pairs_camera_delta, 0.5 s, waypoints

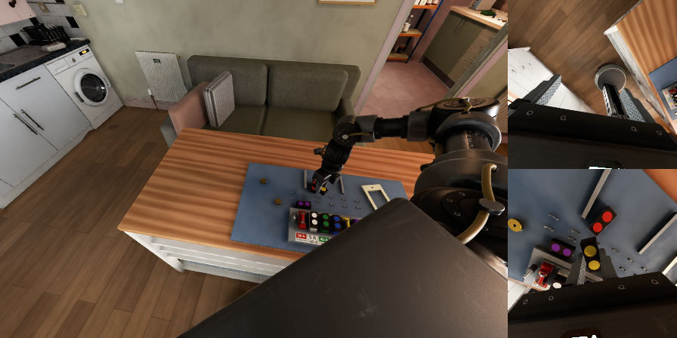R 281 75 781, 0 64 76, 82 -44 37, 25. L -577 51 183, 0 65 76, 88 -37 31, 110. Base. Head -29 50. Camera 740, 0 -65 -76

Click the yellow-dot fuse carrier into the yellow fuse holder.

R: position x=+56 y=+76 z=-82 rotation rx=+0.0 ry=+21.2 rz=+25.6 grip=-25 | L: position x=+0 y=+0 z=+0 | base forward=+0 left=+0 turn_left=+0.0
